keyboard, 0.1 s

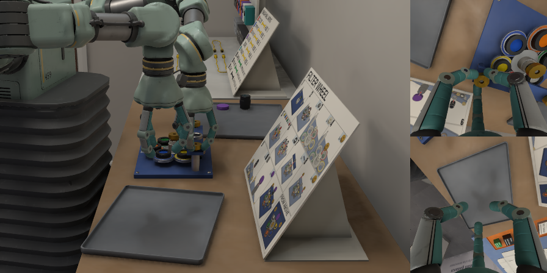R -88 415 1116, 0 100 0, 54 0 -84, 46, tips 0 -31 146, 27 16 147, -27 15 146. L -23 495 1334, 1 100 -1, -78 1 62, 21, tips 0 19 146, 11 -3 142, -19 -14 146. Base. Camera 573, 0 33 94, 100 -1 0

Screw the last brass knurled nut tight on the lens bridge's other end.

L> d3 w3 x14 thumb -1 7 2 index 6 -1 3 middle -9 -11 4
